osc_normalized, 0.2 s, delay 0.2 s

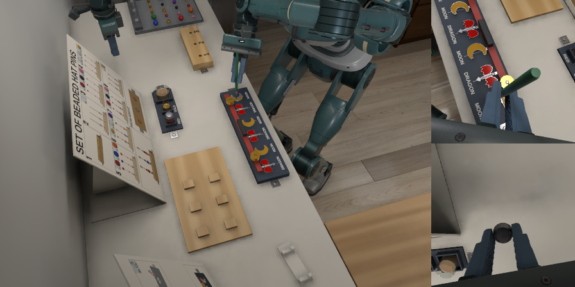R 565 -390 118, 1 0 -100, -41 -91 0, 24. L 396 -22 103, 54 27 -80, 46 -89 0, 7. Base. Camera 1025 534 843, -43 -45 -78, -70 72 -3

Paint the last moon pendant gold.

[0.000, 0.000, 0.000, 0.000, 0.000, 0.000, 0.68, 0.006, -0.018, 0.001, 0.000, 0.000, 0.000, 0.99, 0.000, 0.000, 0.000]
